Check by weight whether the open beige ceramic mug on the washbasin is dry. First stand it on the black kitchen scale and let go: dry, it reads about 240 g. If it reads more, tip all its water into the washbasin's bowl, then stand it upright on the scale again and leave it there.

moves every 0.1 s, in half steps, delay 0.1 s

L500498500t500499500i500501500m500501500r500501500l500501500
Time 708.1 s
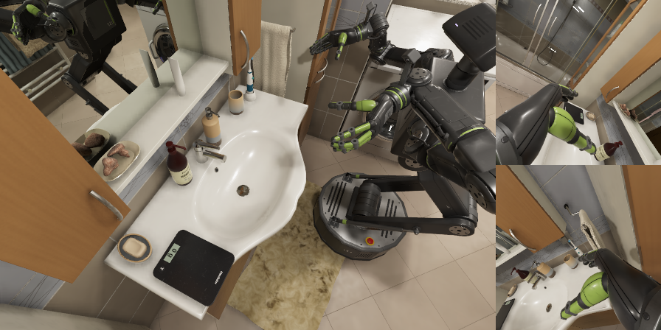C555 R571652490438540432430510570096t515488623i521606624m504606625r487607622l472604602e657688541 L550618362405529510511500599096t515512623i521394624m504394625r487393622l472396602e615608311

L496500502500502500500t500496501i500505501m500505500r500505500l500503502
L492504504502506498500t500495501i500506501r500505500e504504496
L482514507504512496500t500495501m500505500r500505500e507510490
L471520512506518492500t500494501i500503500m500500501l500503501e503520486
L459530518507526490500t500490502i500505501m500501500l500502501e497530480
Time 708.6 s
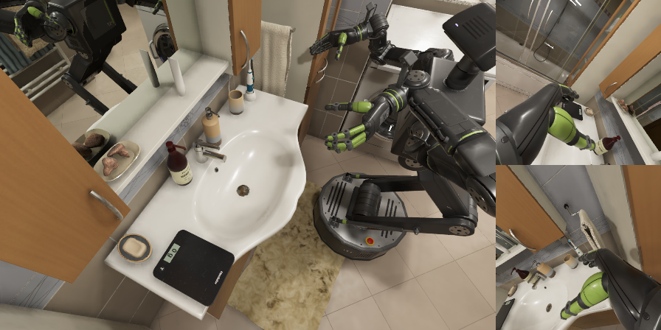C555 R571653490438540432430510570096t515488623i521606624m504606625r487607622l472604602e657688541 L547621363406531517517498599091t515506624i521401625m504399625r488399622l472399604e615609310

L453536521509530490500t499500500i500499500m500502500e481548473
L453542525511534489500i500498500l500501501e466566470
L452548529511536489500t500505499l500501500e456582469
L454550533509534490500e447588475
L458554538509534490500e449592481
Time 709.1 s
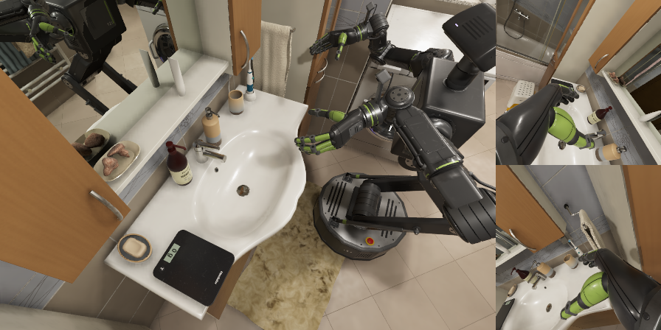C555 R571653490438540432430510570096t515488623i521606624m504606625r487607622l472604602e657688541 L535632371419537547545486588089t515505625i521401626m504401626r488400622l472402606e609623303

L461558544509536490500l500497499e453596487
R502498502 L465560548508536492500e462586494
L467564556508536494500e472560502
L470568564506536496500e476544505
L474570569504534498500e467552510
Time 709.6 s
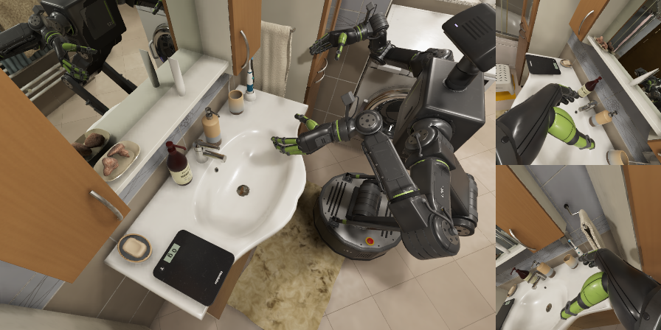C555 R571653490438540432430510570096t515488623i521606624m504606625r487607622l472604602e657688541 L525648386443537573570476567090t515505625i521401626m504401626r488400622l472401605e597645300

L476576573504534498500e453578523
L476574575502530498500e444606535
L478572579500526500500e441614553
L477566583498524502500e447604561
L477564587496522504500e452592567
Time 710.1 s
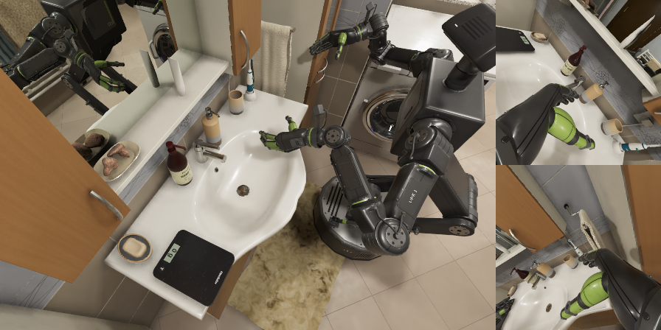C555 R571653490438540432430510570096t515488623i521606624m504606625r487607622l472604602e657688541 L519668407466536587586474544090t515505625i521401626m504401626r488400622l472401605e585669308

L477560587494518506500
L475556587492514508500
L469552588490512507500
L465548588488510507500
L459544588486506507500
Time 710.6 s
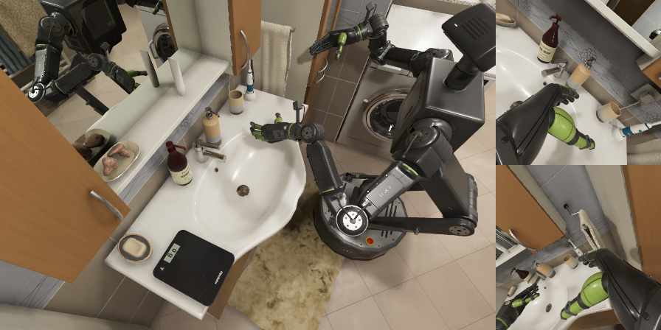C555 R571653490438540432430510570096t515488623i521606624m504606625r487607622l472604602e657688541 L511684431478541589593482531090t515505625i521401626m504401626r488400622l472401605e573689328

L453540586483502509500
L447534585481500509500
L443530583481500509500
L444522573482498507500
L447516561484496507500
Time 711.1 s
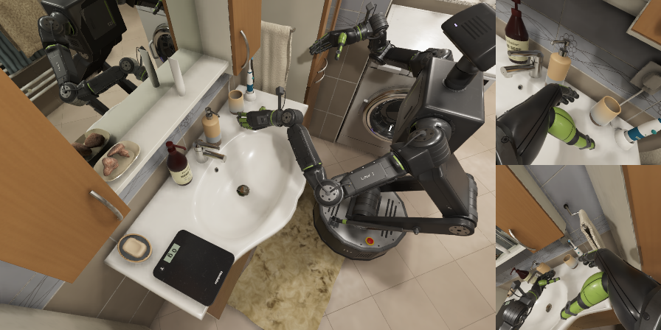C555 R571653491438540432430510570096t515488623i521606624m504606625r487607622l472604602e657688541 L497694454478553582595494530090t515505625i521401626m504401626r488400622l472401605e563695354

L458510542488496505500
L471504524494496504500
L483500509498496502500
hold
hold
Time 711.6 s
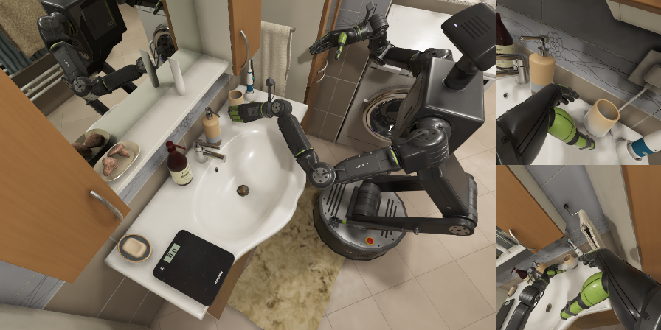C555 R571653491438540432430510570096t515488623i521606624m504606625r487607622l472604602e657688541 L488697463474558577595500532090t515505625i521401626m504401626r488400622l472401605e559692369

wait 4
L500496496
hold
hold
hold
L500500506
L497504516
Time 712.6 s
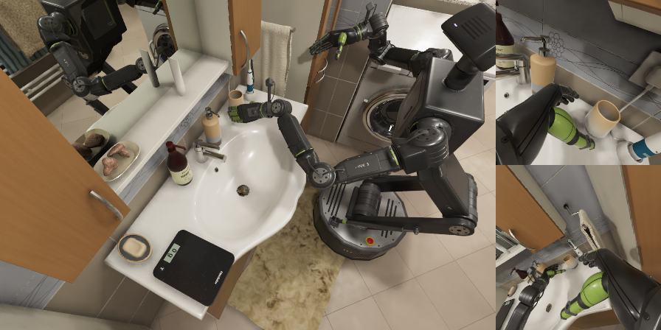C555 R571653491438540432430510570096t515488623i521606624m504606625r487607622l472604602e657688541 L488697463474558577595500533090t515505625i521401626m504401626r488400622l472401605e559692369

L492510532
L487516545
L485520553
L483522555
L485526549502500502500
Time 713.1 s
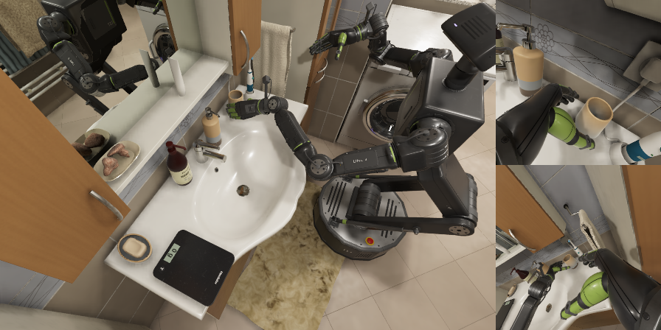C555 R571653491438540432430510570096t515488623i521606624m504606625r487607622l472604602e657688541 L485700472474558577595500533090t515505625i521401626m504401626r488400622l472401605e559691379

L488526541t500499500r500501500
L490520530500500500500t500494501i500502501m500501500
L495510518t500499500i500499500m500500499
L500504506t500501500i500501500m500500499
Li500500499m500499500
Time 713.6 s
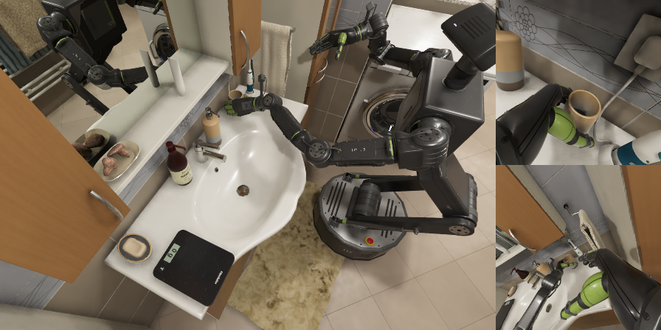C555 R571653491438540432430510570096t515488623i521606624m504606625r487607622l472604602e657688541 L481707483474558577595500533086t515502625i521401626m504402625r488401622l472401605e559686389

Lm500500501
Lt500496500i500504500m500506501r500505500l500502501
Lt500496500i500505500m500505500
Li500505500m500504500r500505500l500502501
Lt500497500i500504500m500505500r500505500l500502501
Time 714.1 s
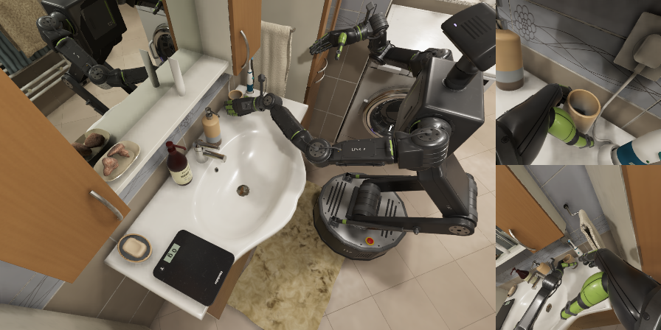C555 R571653491438540432430510570096t515488623i521606624m504606625r487607622l472604602e657688541 L481707483473558577595500533081t515501625i521405626m504405626r488405622l472402606e559686390

Li500505500r500505500l500503501
Lt500497500i500505500m500499500r500505500l500503501
Lt500497500i500505500r500505500l500502501
Li500505500r500501500l500509502
Lt500498500i500505500r500499500l500511502
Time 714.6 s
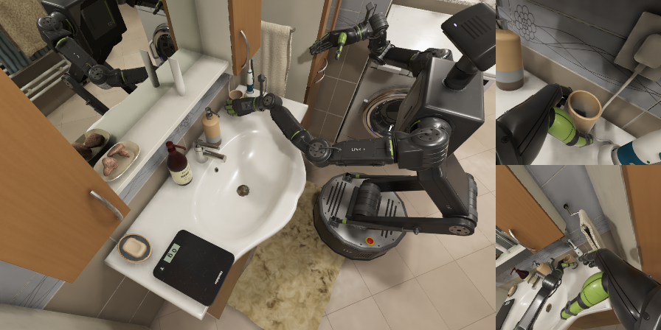C555 R571653491438540432430510570096t515488623i521606624m504606625r487607622l472604602e657688541 L481707483473558577595500533073t515497625i521413625m504406626r488411621l472406607e559686390

Lt500498500i501500500
Lt500495500i500503500m500502500r500501500l500499500
Lt501481500i499510500m500506500r500503500
Lt502469497i499518499m500509500r500504500
Lt502467495i499519498m500508499r500505500
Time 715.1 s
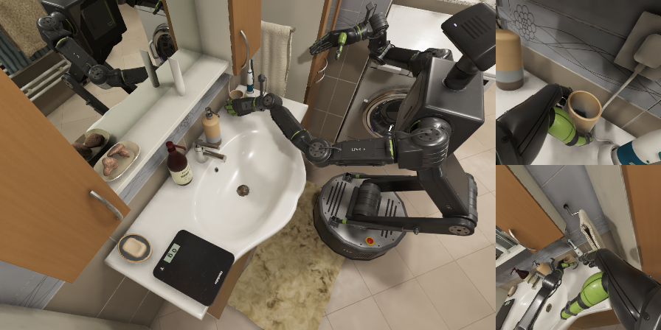C555 R571653491438540432430510570096t515488623i521606624m504606625r487607622l472604602e657688541 L481707483474558577595500533068t515494625i521415625m504408626r488411621l472413609e559686390

Lt502467494i500522497m500508499r500506500l500502500
L500494498t502467494m500508499l500503500
L500486498
L500476498i499522497
L500466498r501506500e490476495
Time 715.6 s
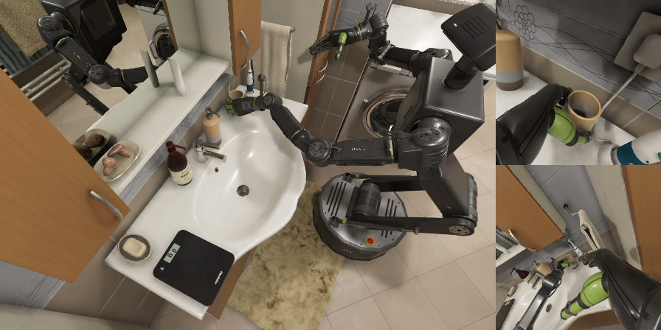C555 R571653491438540432430510570096t515488623i521606624m504606625r487607622l472604602e657688541 L481706483474558577595500533065t516493625i521415625m504411625r487412622l472416609e559686390

L502470498e488472495
L502478498e492478498
L502488496
hold
hold
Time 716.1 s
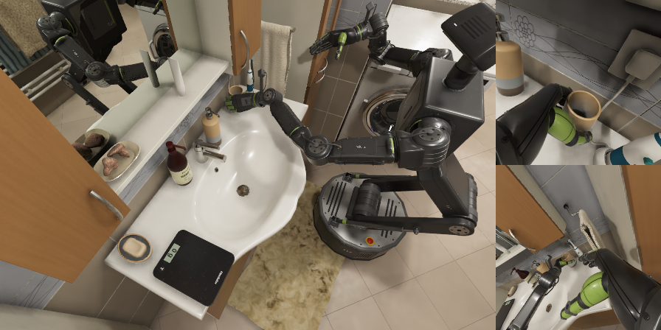C555 R571653491438540432430510570096t515488623i521606624m504606625r487607622l472604602e657688541 L481701483474558577595500533065t516493625i521415625m504411625r487412622l472416609e557681388

hold
hold
hold
L502494498t501466494
hold
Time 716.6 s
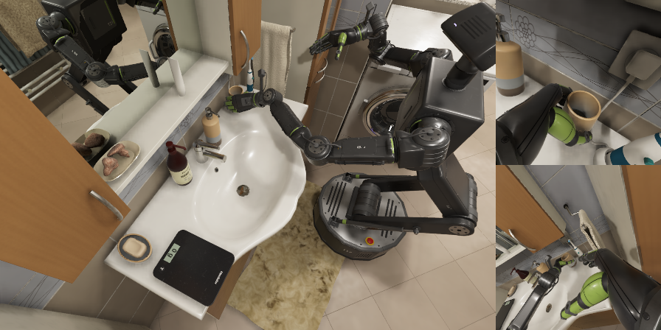C555 R571653491438540432430510570096t515488623i521606624m504606625r487607622l472604602e657688541 L481701483474558577595500533065t516493625i521415625m504411625r487412622l472416609e557681388

hold
hold
L507492490
L511490481
L520484465500502500500
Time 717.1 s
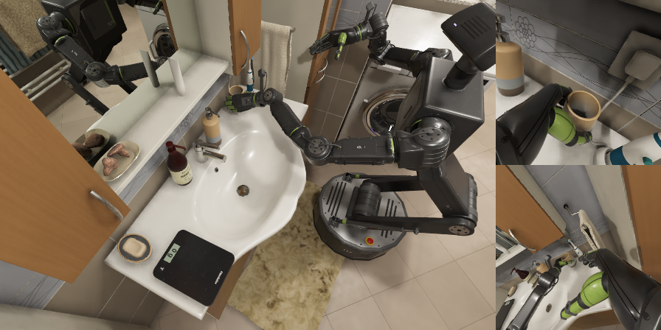C555 R571653491438540432430510570096t515488623i521606624m504606625r487607622l472604602e657688541 L482701483474558577595500533065t515493625i521415625m504411625r487412622l472416609e557681387

L527478447500504500500
L534474428502506500500
L539472414502506500500
L539468404
L538468400
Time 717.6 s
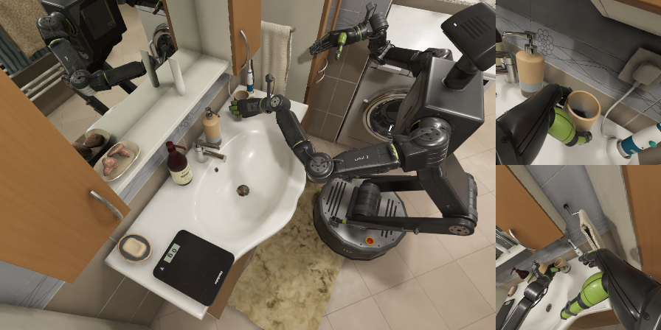C555 R571653491438540432430510570096t515488623i521606624m504606625r487607622l472604602e657688541 L489695467476557578596500530065t515493625i521415625m504411625r487412622l472416609e555682368

L532470396500498500500
L526476393500496500500
L520478393500492500500
L514480391500490500500
L508482390500486500500
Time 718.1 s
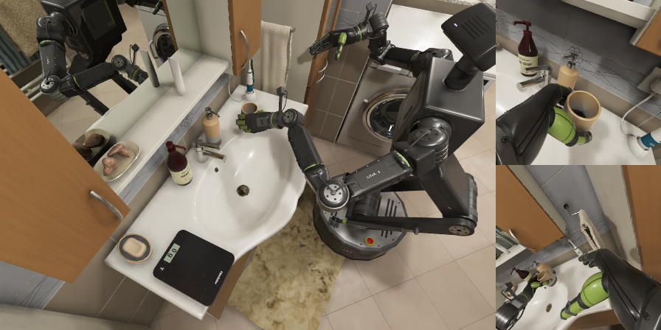C555 R571653490438540432430510570096t515488623i521606624m504606625r487607622l472604602e657688541 L497689440473557577595501533065t515493625i521415625m504411625r487412622l472416609e561679341

L502484390500482498500
L494488391500480500500
L488492391500478500500
L484494393500476500500
L480496395500474500500
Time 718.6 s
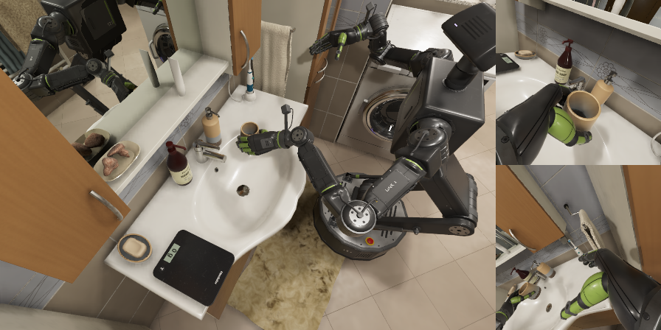C555 R571653490438540432430510570096t515488623i521606624m504606625r487607622l472604602e657688541 L496686410460557572588500548065t515493625i521415625m504411625r487412622l472416609e572672321

L474498396498472500500
L470500400498470500500
L465502402500470500500
L463504402500470500500
L461504402498470502500
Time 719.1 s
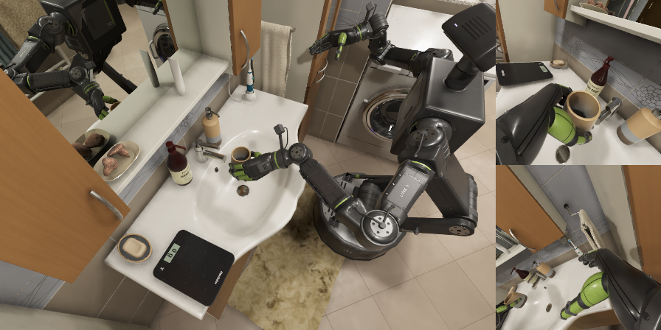C555 R571653490438540432430510570096t515488623i521606624m504606625r487607622l472604602e657688541 L488687382443557559572500569065t515493625i521415625m504411625r487412622l472416609e580667312

L461506404498470502500
L459506404500470500500
L459506406500472500500
L459508406500474500500
L461508408498474500500e496500504
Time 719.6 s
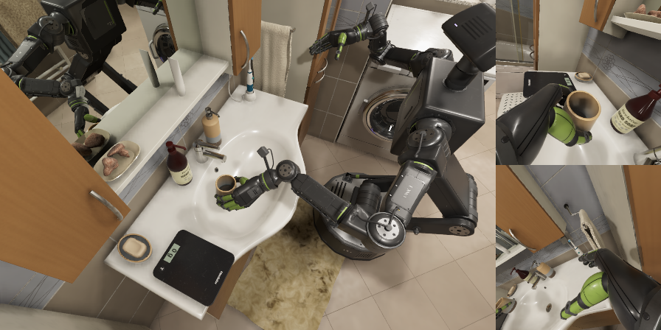C555 R571653490438540432430510570096t515488623i521606624m504606625r487607622l472604602e657688541 L475690355429557542551500586065t515493625i521415625m504411625r487412622l472416609e582666310

L461506406498476500500e494500506
L463504406498478502500e492504508
L465506404498480500500
L467504402500482500500
L472502398500486500500
